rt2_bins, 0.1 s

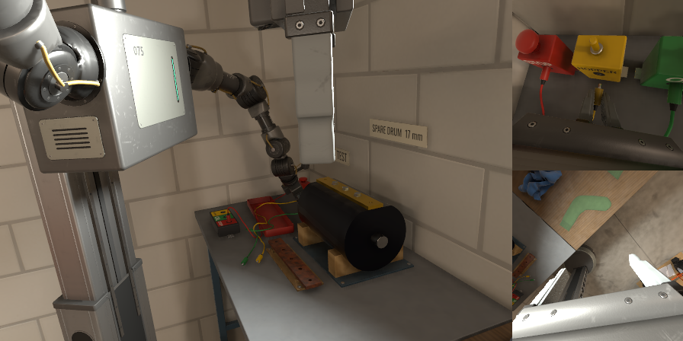R 476 -418 534, 0 0 -100, 0 -100 0, 110. L 341 707 55, 26 49 -83, 46 -82 -34, 14. Base. Camera 486 -688 577, -22 94 -26, 97 21 -9

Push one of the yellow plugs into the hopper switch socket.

0 128 128 128 128 128 128 0 131 130 128 128 128 128 255 128 128 128
